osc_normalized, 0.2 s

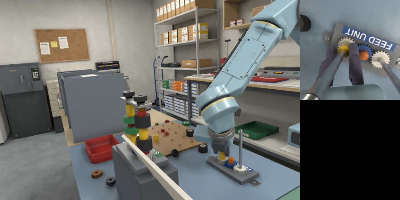R 554 -76 48, -42 -25 -87, -50 86 0, 22. Camera 981 324 344, -42 -88 -22, -89 45 -8

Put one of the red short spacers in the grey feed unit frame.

[0.056, 0.034, 0.087, 0.000, 0.000, 0.000, 0.39]
